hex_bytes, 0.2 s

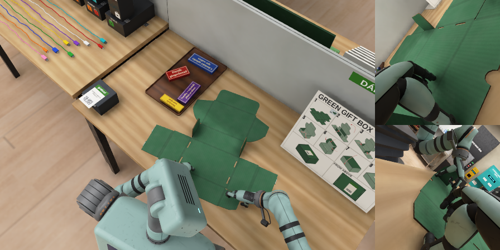R 175 1348 471, -30 94 14, -85 -33 41, 31, tips 12 9 91, 13 70 91, 5 37 62. L -22 1345 576, 1 100 0, -74 0 -67, 60, tips 12 10 103, 12 -87 104, 5 -37 62. Base. Camera 1356, -1 85 52, 100 1 0

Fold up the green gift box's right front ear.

80286B81E80080080095A80080080080080080080080080080080080080080080048D8008008008077F17FE800800800800800800
